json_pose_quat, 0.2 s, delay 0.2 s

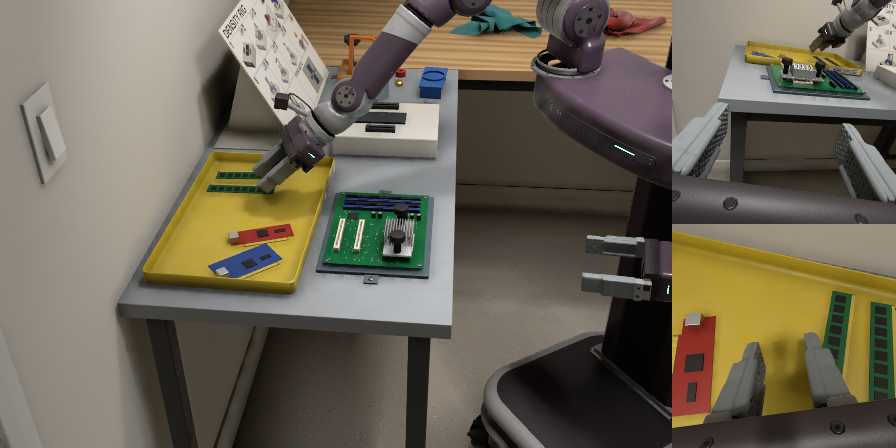R 645 -318 865, 72 -25 -65, -22 -97 14, 37. L 315 194 874, 70 -71 -7, -71 -70 -2, 94. Base. Camera 1089 894 1609, -36 -75 -55, -89 46 -3
{"right": {"position": [0.645, -0.318, 0.865], "rotation": [0.108, 0.905, -0.071, 0.404], "gripper": 0.037}, "left": {"position": [0.315, 0.194, 0.874], "rotation": [0.256, 0.671, -0.291, 0.632], "gripper": 0.094}, "base": [0.000, 0.000, 0.000]}

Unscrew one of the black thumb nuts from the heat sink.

{"right": {"position": [0.586, -0.237, 0.879], "rotation": [-0.019, 0.950, 0.074, 0.304]}}
